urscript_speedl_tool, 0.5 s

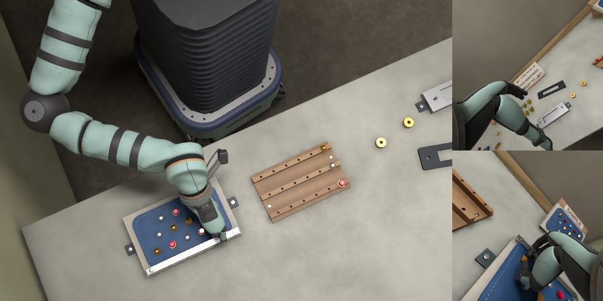R -26 1244 154, 2 100 -4, 40 -5 -91, 5, tips 14 27 90, 15 51 92, 6 38 53. L 424 970 522, 0 100 0, -54 0 84, 81, tips 13 10 103, 18 -89 104, 3 -90 105. Base. Camera 1265, 0 97 25, 100 0 0

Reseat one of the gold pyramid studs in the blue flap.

speedl(in_tool([-0.001, 0.003, -0.062, 0.00, 0.00, 0.00]), a=5) # right
rq_move(198) # right
set_thumb([-0.002, -0.016, 0.002]) # right
set_index([-0.004, 0.020, 0.000]) # right
set_middle([0.000, -0.001, 0.013]) # right
speedl(in_tool([0.001, 0.001, -0.001, 0.00, 0.00, 0.00]), a=5) # left
rq_move(0) # left
set_thumb([0.000, 0.000, 0.000]) # left
set_index([0.000, 0.000, 0.000]) # left
set_middle([0.000, 0.000, 0.000]) # left
set_base([0.000, 0.000, 0.000])
